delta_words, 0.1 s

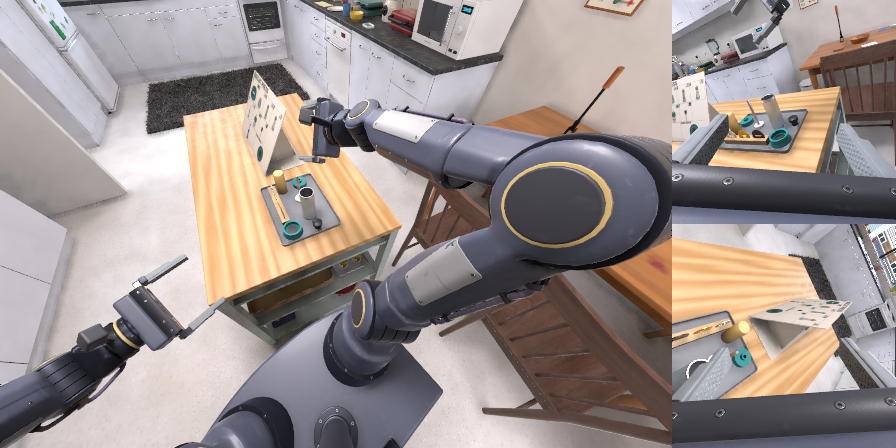R -79 325 528, -62 45 64, 9 -77 64, 110. L -283 447 181, 62 9 78, 69 40 -60, 110. Base. Camera 680, 0 80 59, 100 0 0

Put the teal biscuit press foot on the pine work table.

R left 41 down 37 away 5 tipnear 4 cw 2 tipleft 4 L right 0 tipaway 0 B500500500
